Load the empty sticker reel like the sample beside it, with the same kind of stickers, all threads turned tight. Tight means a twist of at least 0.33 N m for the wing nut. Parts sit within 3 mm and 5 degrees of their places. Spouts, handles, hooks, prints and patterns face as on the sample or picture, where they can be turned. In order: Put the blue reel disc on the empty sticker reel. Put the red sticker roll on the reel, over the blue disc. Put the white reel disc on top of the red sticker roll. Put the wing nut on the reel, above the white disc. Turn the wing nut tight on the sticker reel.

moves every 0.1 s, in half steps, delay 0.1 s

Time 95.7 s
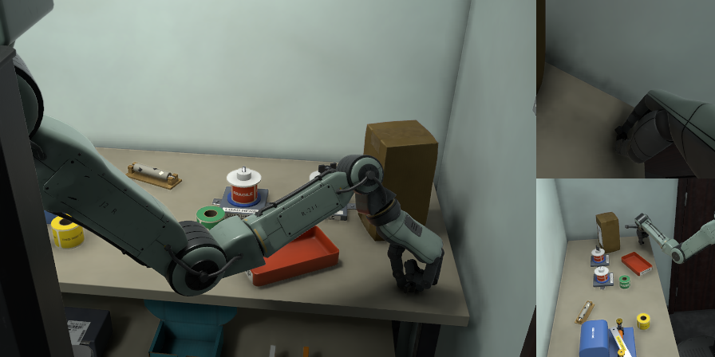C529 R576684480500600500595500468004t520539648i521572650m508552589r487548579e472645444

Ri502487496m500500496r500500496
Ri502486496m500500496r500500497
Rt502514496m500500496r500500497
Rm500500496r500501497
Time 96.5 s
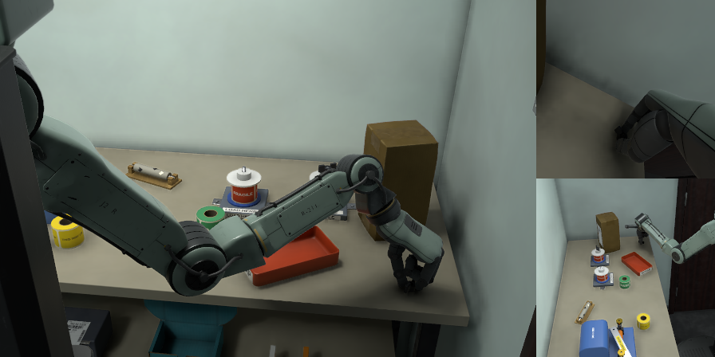C529 R576683480500600500595500469002t519540648i521572650m508552579r487549571e473645444

R487428509500478500500m500501498r500501498
R471426523500472500500
R454442541500466500500m500502498r500501499
R438462556500464500500
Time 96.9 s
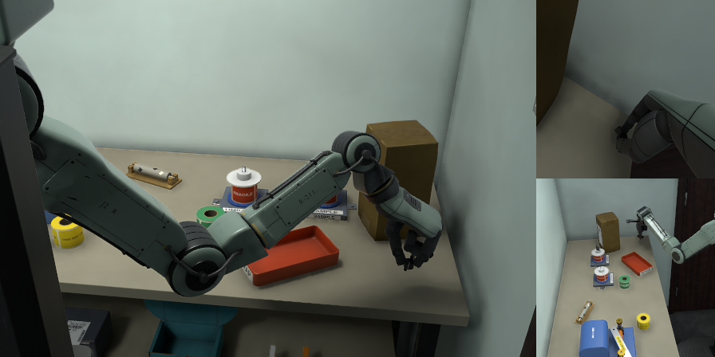C529 R571668484501600500599499487003t519540648i521572650m508553577r487551568e471646444

R427478564499464503500
R422486568499466503500
R421488569501466502500
R421486569501464502500
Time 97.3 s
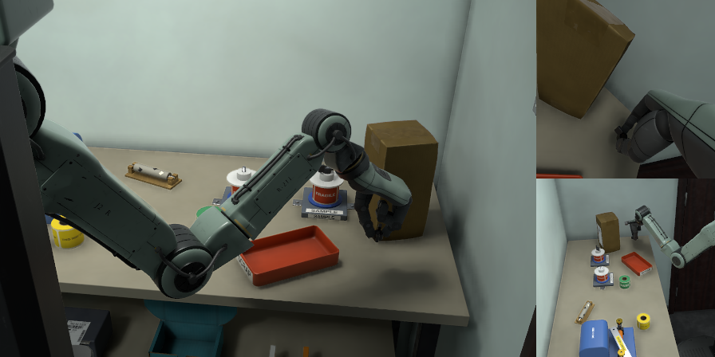C529 R555663498500600500599500514004t519540648i521572650m508555575r487551568e464649446

R422486568501464502500
R422488568501464502500
R421486569501464502500
R422486568501466502500
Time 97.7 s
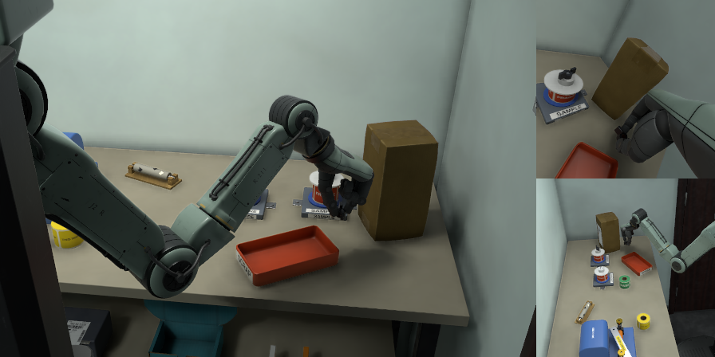C529 R538660514501600500591500541004t519540648i521572650m508555575r487551568e458651449

R422486568501466502500
R421486571501464502500
R423486570500464500500
R422486568500464500500
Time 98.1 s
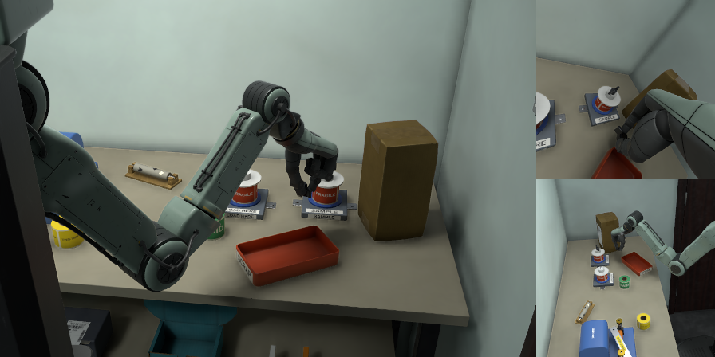C529 R520657529501600500577500564004t519540648i521572650m508555575r487551568e454650454

R422486568501464502500
R422486568501466502500
R422486568501466502500
R426488566501466502500
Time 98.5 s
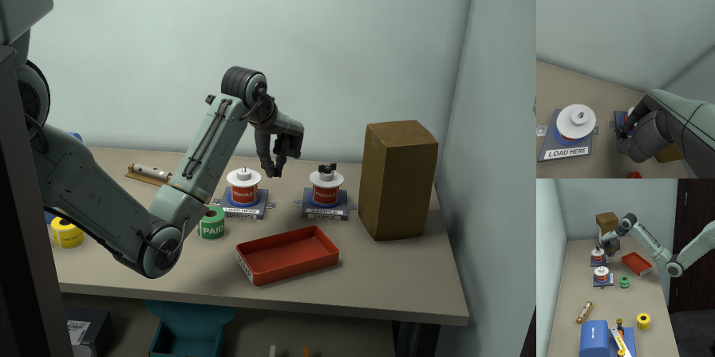C529 R503654544501600500557500582003t519540648i521572650m508555575r487551568e451648461

R430494562501468502500
R446508548501476502500
R471522526501486502500
R490524507
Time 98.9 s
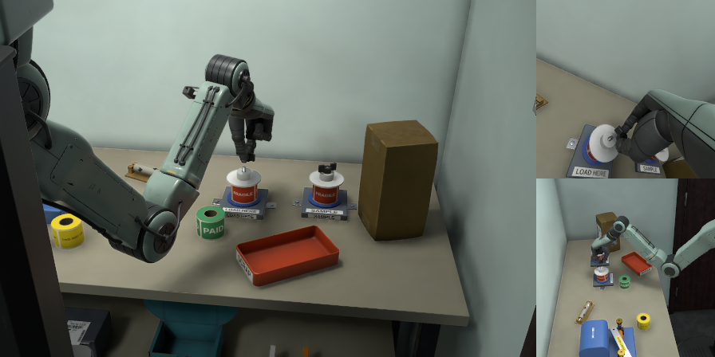C529 R489654556500600499538501593003t519540648i521572650m508555575r487551568e448646465

R500514500
hold
hold
hold
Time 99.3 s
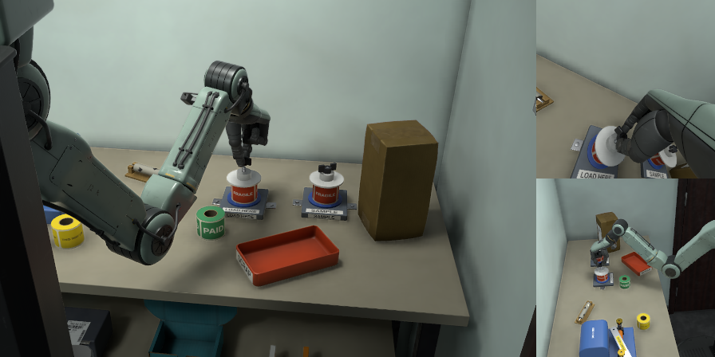C529 R489657557500600500537500593003t519540648i521572650m508555575r487551568e448647464

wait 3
R500502500
R499506498
R499508498
R500510500
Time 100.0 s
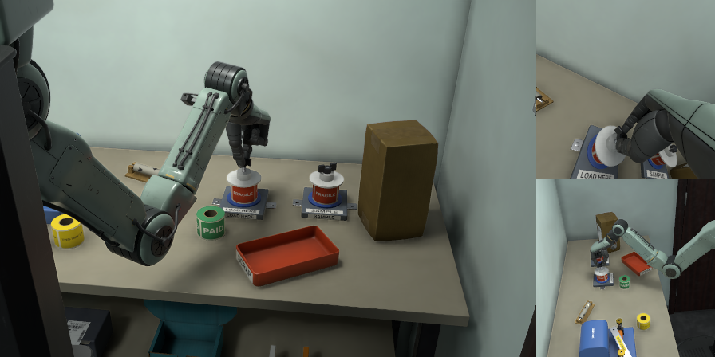C529 R489657556500600500537500593003t519540648i521572650m508555575r487551568e447648464

R500510500
R499510498t503514496i502486495
R499510498
R500510500
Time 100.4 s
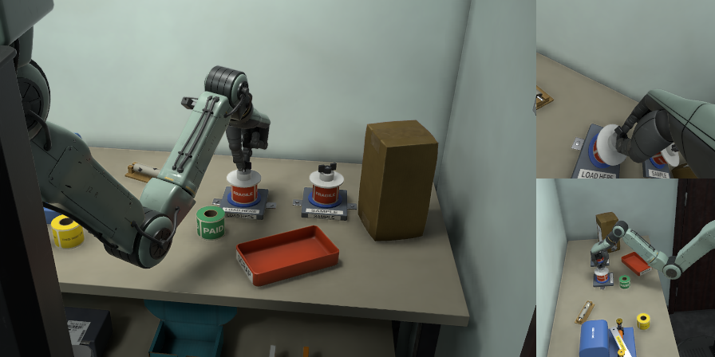C529 R489660556500600500537500593003t520540648i521572650m508555575r487551568e447648463

R500508500
hold
hold
R500500500500500500500
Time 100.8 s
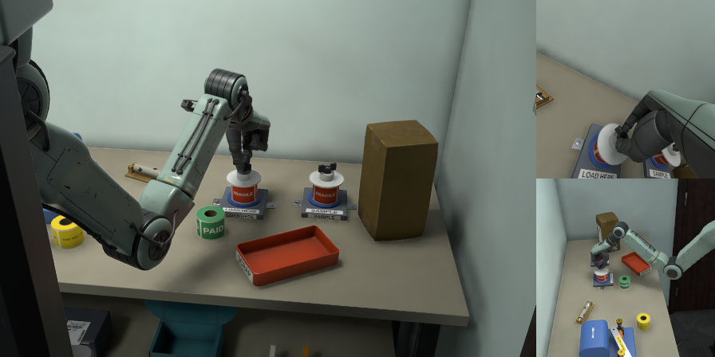C529 R489660556500600500537500593003t520540648i521572650m508555575r487551568e447648463

hold
R500502500
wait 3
Rt501507498i501493498
R499504498t500501500i500500501
R499502498t500499500i500501500
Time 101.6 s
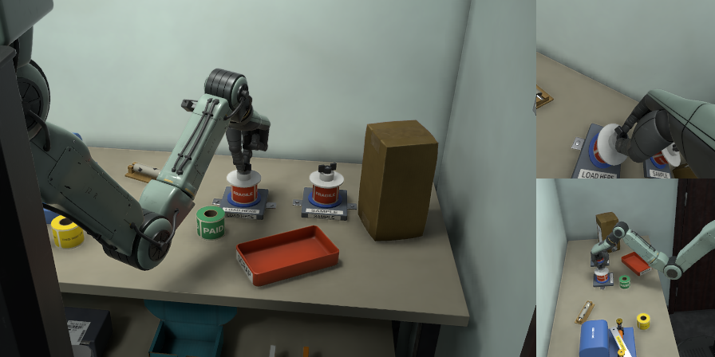C529 R489660556500600500537500593004t520540648i521572650m508555575r487551568e447649462

hold
R499500498t500499500i500500499
R499498498t500498500
R498496496t500495500i499504500m500500501r500500501
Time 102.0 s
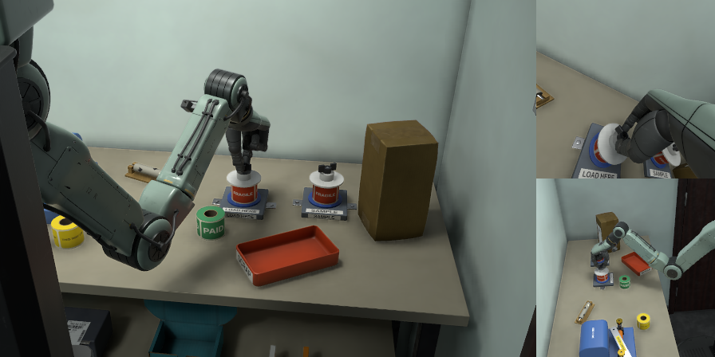C529 R488660556500600500537500593007t520539648i521575650m508555575r487551568e447649462

R498496496t500492500i499509499m500500502r500498506
R498496496t500489500i498513499m500499505r500499506
R497496495t500490500m500499507r500499507
R497496495i500505500m500500507r500499506
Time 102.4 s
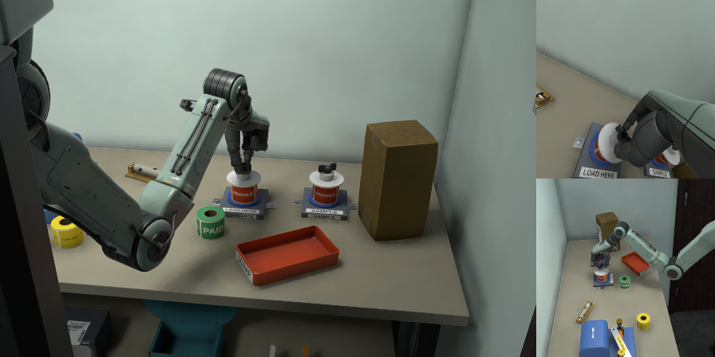C529 R488659555500600500537500593022t520529648i520586649m508554579r487550573e446649462

R499498494m500500507r500499505
R507498487m500499506r500499503
R516500478
R515500468
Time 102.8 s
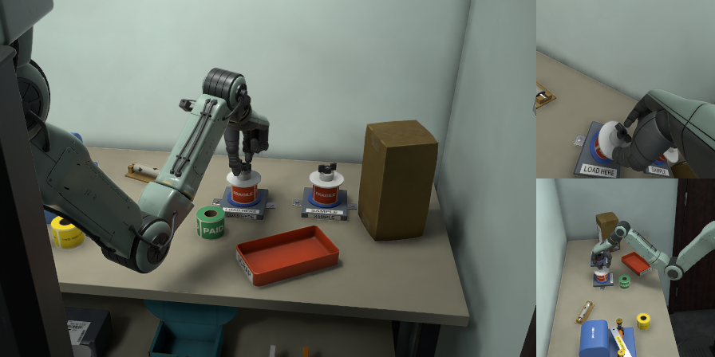C529 R489659553500600500537500593027t519524648i520589649m508553588r487548579e447650460

R507500461
R495500462
R482502469
R473502482i500497500
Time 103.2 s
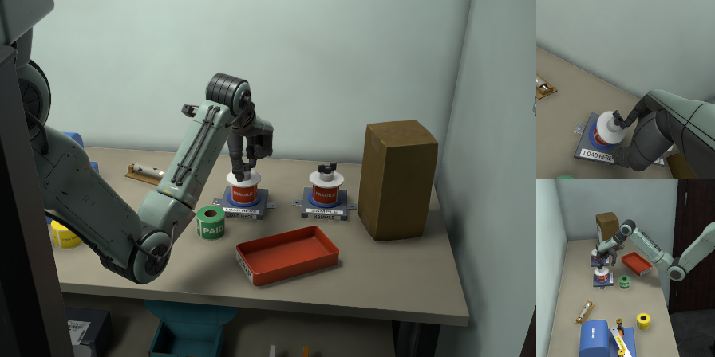C529 R490659545500600501537499593028t519524648i519591650m508552589r487548579e445653455

R469500496i500496500
R466500508
R465500520i501496500
R473500531i500497501m499500501
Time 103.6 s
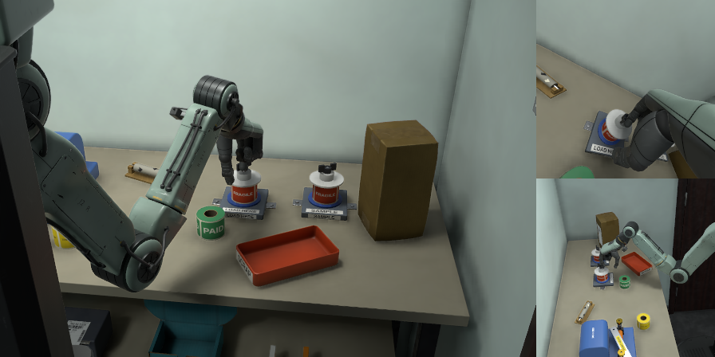C529 R483659545500600501538499593027t519524648i519588649m508552589r487548579e442654455

R486502538
R502502539i500502501
R517502534
R528500520i500504500
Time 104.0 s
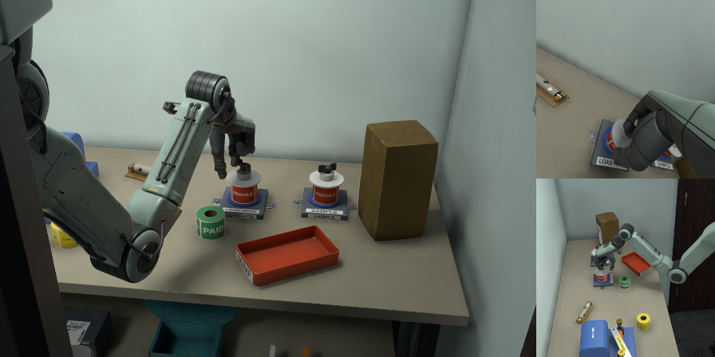C529 R481659553500600500537500593025t519524648i520585650m508552589r487548579e443651460

R533500504
R533498490i499504500
R533500481
R526500471
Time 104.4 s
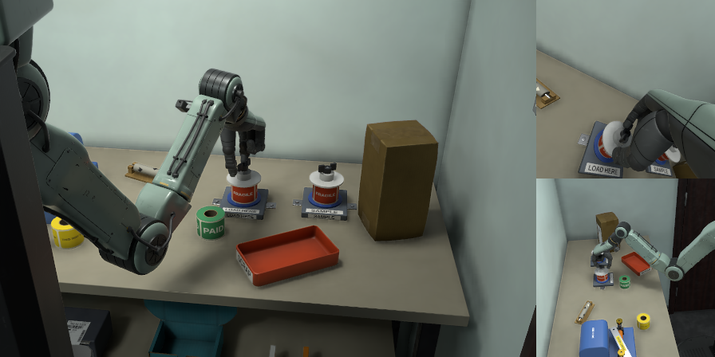C529 R488659553500600500537500593027t519524648i520589651m507552590r487548579e447650460

R515500463
R498500461i499499499
R485502465i499497499
R474502479
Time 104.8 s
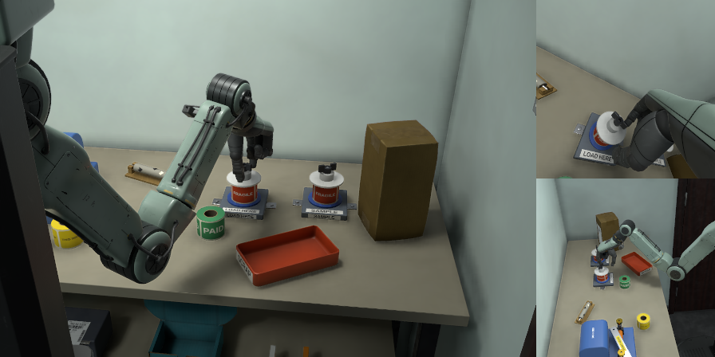C529 R490659545500600501537499593029t519524648i519593650m507552590r487548579e446653455

R468500494i500495499
R466500508
R465500520i500495499
R472500530i500496500
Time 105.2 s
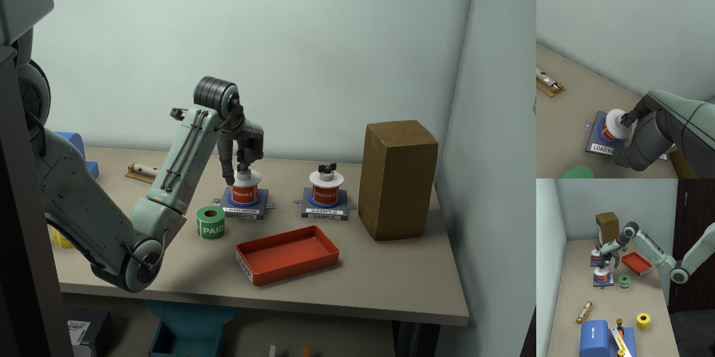C529 R484660545500600501538499593027t519524648i519588649m507552590r487548579e442654455

R483502538
R499502538i500501501
R514502536i499503501
R527500522
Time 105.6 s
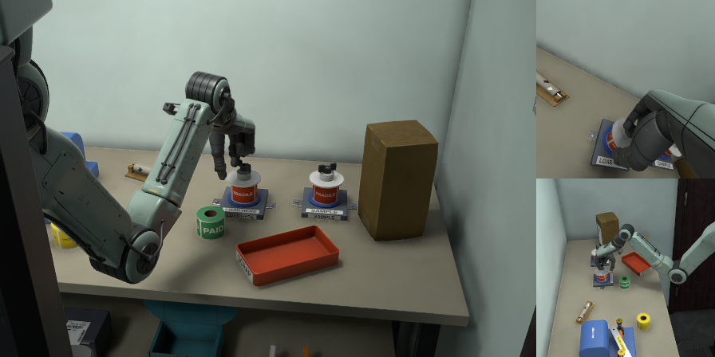C529 R481660552500600500537500593025t519524648i520585650m507552590r487548579e443651460

R534500505i499503500
R534500492i499503500
R533500481i499504500
R528500470
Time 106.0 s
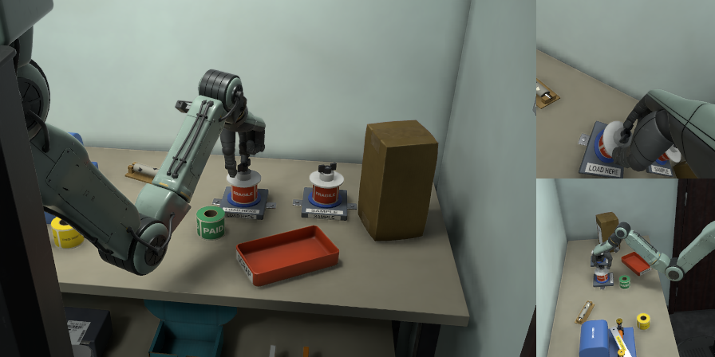C529 R488660553500600500537500593027t519524648i520588650m507552590r487548579e446650460

R515500463
R501500462
R487500464i500497500
R475500477i500496500
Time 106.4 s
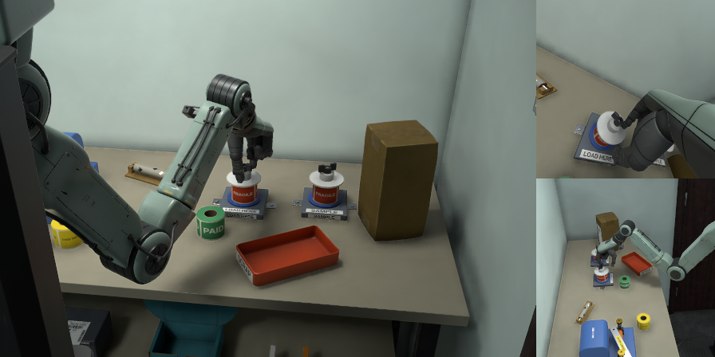C529 R490660546500600501537499593029t519524648i519593650m507552590r487548579e446653455

R467500492i500495500
R465502506i501494500
R465502520
R472502530i501495499
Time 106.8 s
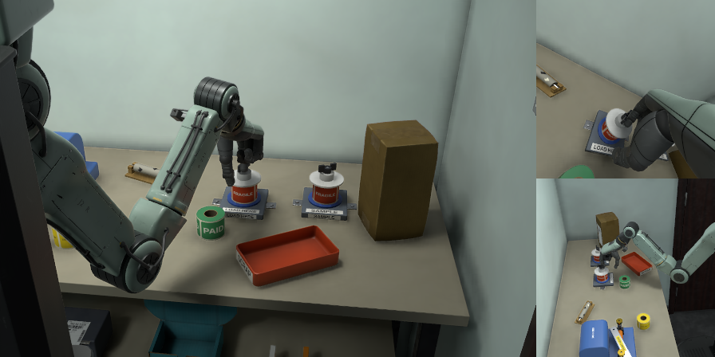C529 R484660544500600501538499593027t519524648i519589650m507552590r487548579e442654455

R482500536
R497500539i500501500
R512502537
R525502523i499504501
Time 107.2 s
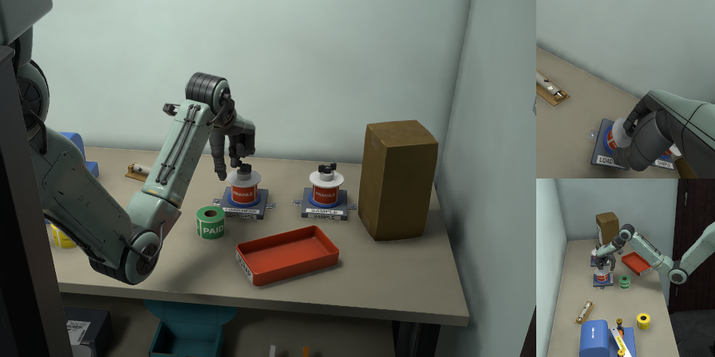C529 R481660552500600500537500593025t519524648i520584649m507552590r487548579e443651460

R533500508
R535500494i499504500
R534500483i499504500
R529500472
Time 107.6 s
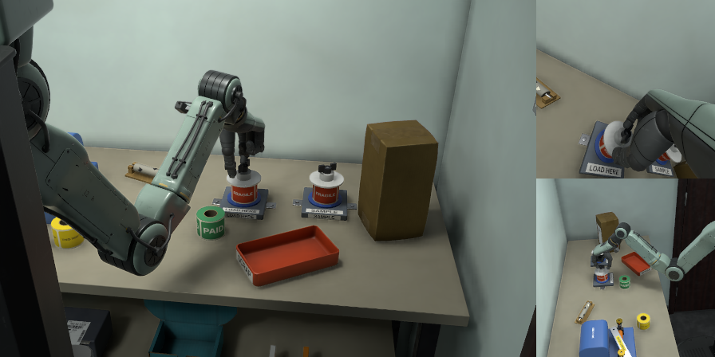C529 R487660553500600500537500593027t519524648i520588650m507552590r487548579e446650460

R518500464i499501500
R503500461
R488500463i499498500
R477500476i500496500
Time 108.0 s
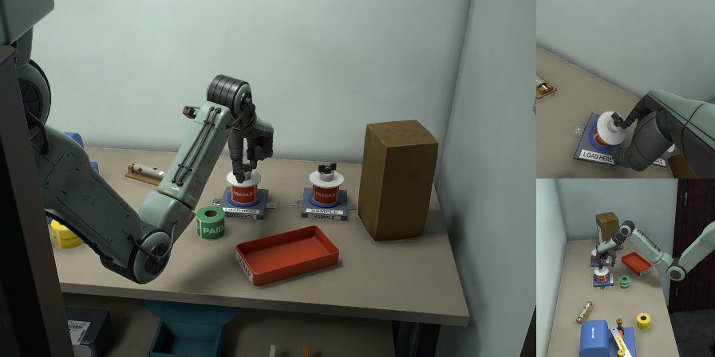C529 R490660546500600501537499593029t519524648i519593650m507552590r487548579e446653455

R468500489i500495499
R464500505i501494499
R464500518i501494499
R471502528i500496500
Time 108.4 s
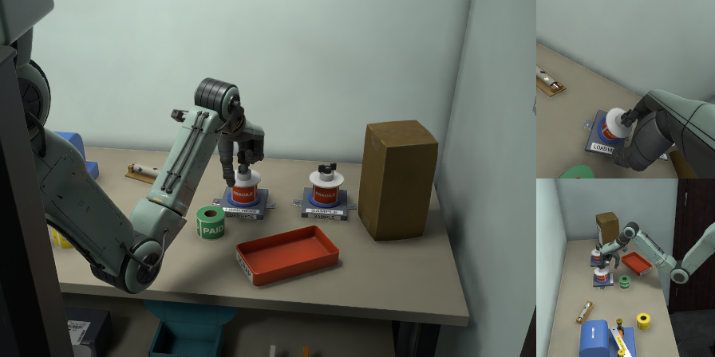C529 R484660544500600500538499593027t519524648i519589649m507552590r487548579e442654454

R480502537
R497502539
R512502537i500502501
R523502524i500503501
